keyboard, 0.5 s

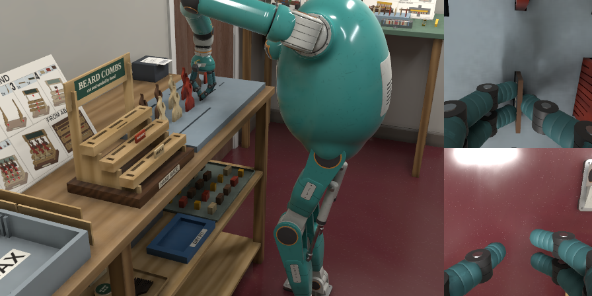R 473 1095 2162, -1 100 2, -38 2 -92, 21, tips 0 -20 146, 12 18 146, -12 18 146. L -75 681 1907, -4 100 1, -92 -4 39, 0, tips 0 10 145, 12 -7 147, -12 -7 147. Base. Camera 1586, 0 43 90, 100 1 0

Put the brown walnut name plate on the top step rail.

L> r15 s2 thumb 0 -11 -6 index 0 9 -5 middle 0 8 -4
